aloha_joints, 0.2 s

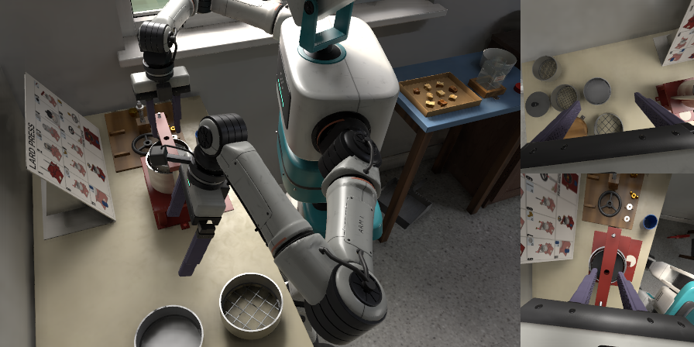R joints 98 28 -86 104 -83 94 149, 428 -80 252, 3 1 -100, -95 -30 -3, 48. L joints 115 77 -88 136 -86 97 71, 369 309 311, 34 7 -94, 21 -98 0, 128. Torso joints 380. Base. Camera 284 798 997, -8 -69 -72, -100 8 4
[2.015, 1.341, -1.543, 2.376, -1.500, 1.701, 1.233, 1.00, 1.715, 0.489, -1.507, 1.811, -1.442, 1.648, 2.596, 0.37, 0.380, 0.000, 0.000, 0.000]

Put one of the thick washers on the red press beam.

[2.016, 1.338, -1.542, 2.376, -1.498, 1.703, 1.237, 1.00, 1.751, 0.642, -1.459, 2.038, -1.495, 1.610, 2.548, 0.27, 0.380, 0.000, 0.000, 0.000]
